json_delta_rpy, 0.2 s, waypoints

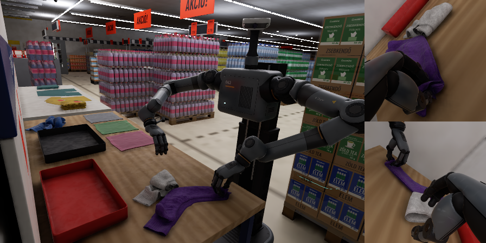R 508 -127 102, 7 33 -94, 18 92 34, 50, tips 17 13 123, 27 80 125, 6 80 125, -16 80 121. L 400 174 18, 3 -1 -100, -91 40 -4, 6, tips 18 -40 120, 25 -61 123, 6 -65 123, -14 -63 121. Base. Camera 1026 654 537, -61 -74 -29, -78 63 4

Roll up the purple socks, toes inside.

{"right": {"position": {"x": 0.1, "y": 0.2, "z": 0.0}, "grip": 0.53, "thumb": {"thumb_x": 0.1, "thumb_y": -0.2, "thumb_z": 0.0}, "index": {"index_x": -0.4, "index_y": 0.2, "index_z": 0.0}, "middle": {"middle_x": 0.0, "middle_y": 0.1, "middle_z": 0.0}, "ring": {"ring_x": 0.3, "ring_y": 0.2, "ring_z": 0.0}}, "left": {"position": {"x": 1.9, "y": -0.9, "z": -0.1}, "grip": 0.00, "thumb": {"thumb_x": 0.2, "thumb_y": -2.6, "thumb_z": -1.0}, "index": {"index_x": 0.0, "index_y": 4.0, "index_z": 0.0}, "middle": {"middle_x": 0.0, "middle_y": 3.0, "middle_z": 0.0}, "ring": {"ring_x": 0.0, "ring_y": 3.0, "ring_z": 0.0}}}
